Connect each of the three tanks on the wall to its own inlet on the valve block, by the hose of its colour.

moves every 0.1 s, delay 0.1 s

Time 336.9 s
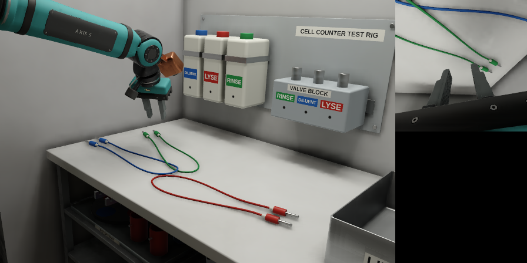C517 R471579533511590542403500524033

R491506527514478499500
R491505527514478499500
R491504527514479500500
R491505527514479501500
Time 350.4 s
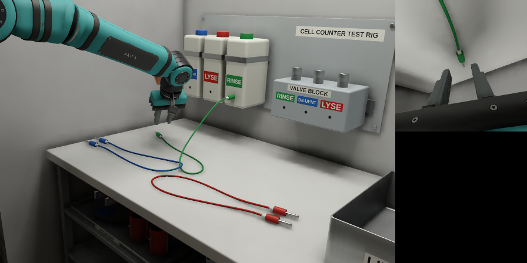C517 R472592563477585547410500457034

hold
hold
hold
R496508507
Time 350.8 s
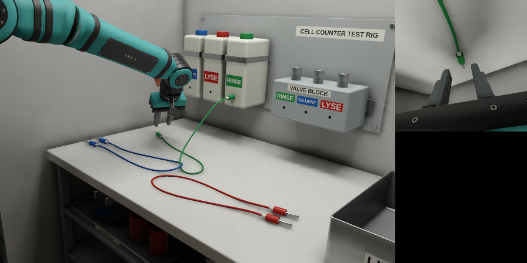C517 R472593564477585547410500457034

R493517514
R491526518
R492527516501501500500
R494524511
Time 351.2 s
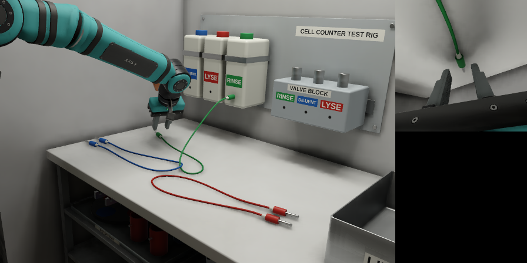C517 R470599568477585547410500457034

R496519506
R498512502
hold
hold
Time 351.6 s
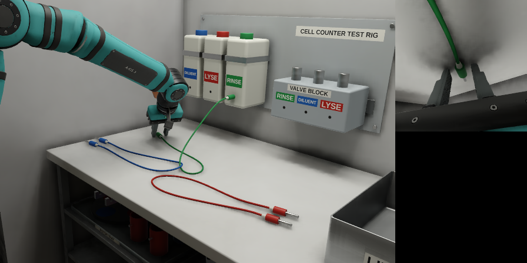C517 R469605570478585548409500458034

R500499499500500500466
hold
hold
hold
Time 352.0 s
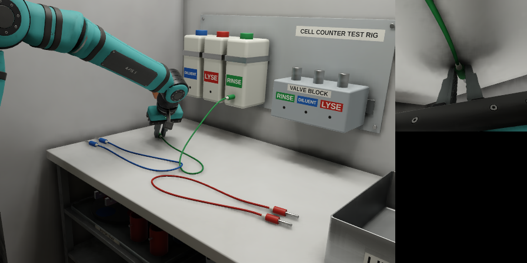C517 R469606570478585548409500458014

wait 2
R500484499
R501468498
R506452492500503500500
R514445485500507500500
R526447475500512500500
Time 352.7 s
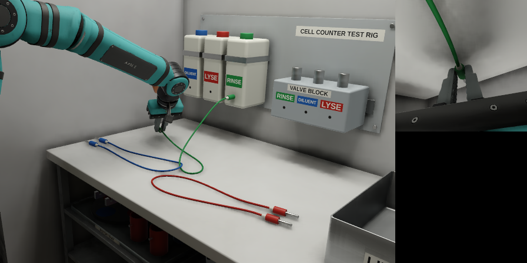C517 R470598570478585548409500458014

R536453467500517500500
R543459460500520500500
R546464456500522500500
R548466454500523500500
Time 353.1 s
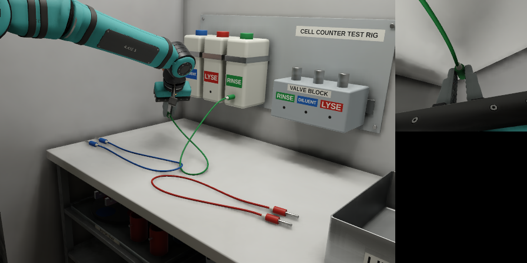C517 R480583561485585551404500473014

R550468453500523499500
R551470453500524499500
R551471452500524499500
R552474451500524499500
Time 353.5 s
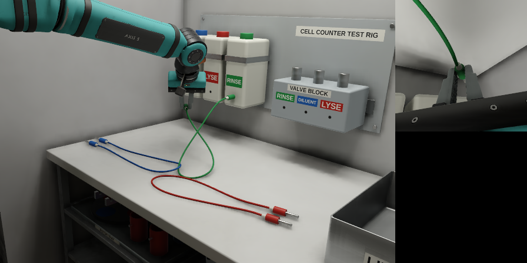C517 R495573546498585553400499498014

R552475450500524499500
R552478450499525499500
R553480450499525500500
R553483449499525500500
